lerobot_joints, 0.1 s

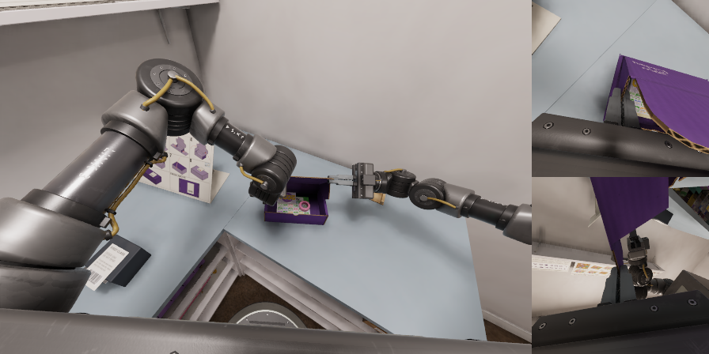R joints 64 58 -92 96 3 51 30, 514 -188 233, 2 100 1, -82 2 -57, 3. L joints 102 -6 -120 109 -71 -31 28, 525 13 145, 58 -1 -82, 2 -100 3, 2. Torso joints 767. Base. Head 3 48. Camera 129 5 661, 67 3 -74, 5 -100 0
{"right_j1.pos": 64.2, "right_j2.pos": 57.6, "right_j3.pos": -92.0, "right_j4.pos": 95.7, "right_j5.pos": 3.1, "right_j6.pos": 50.8, "right_j7.pos": 30.0, "right_grip.pos": 2, "left_j1.pos": 102.0, "left_j2.pos": -6.2, "left_j3.pos": -119.6, "left_j4.pos": 109.0, "left_j5.pos": -71.2, "left_j6.pos": -30.7, "left_j7.pos": 27.7, "left_grip.pos": 2, "t1.pos": 767.3, "forward.pos": 0.0, "left.pos": 0.0, "turn_left.pos": 0.0, "pan.pos": 3.0, "tilt.pos": 48.0}

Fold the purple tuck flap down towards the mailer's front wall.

{"right_j1.pos": 64.3, "right_j2.pos": 57.4, "right_j3.pos": -92.0, "right_j4.pos": 95.7, "right_j5.pos": 2.9, "right_j6.pos": 50.7, "right_j7.pos": 30.1, "right_grip.pos": 0, "left_j1.pos": 101.9, "left_j2.pos": -5.9, "left_j3.pos": -119.6, "left_j4.pos": 109.0, "left_j5.pos": -70.9, "left_j6.pos": -30.8, "left_j7.pos": 27.3, "left_grip.pos": 0, "t1.pos": 767.2, "forward.pos": 0.0, "left.pos": 0.0, "turn_left.pos": 0.0, "pan.pos": 3.0, "tilt.pos": 48.0}
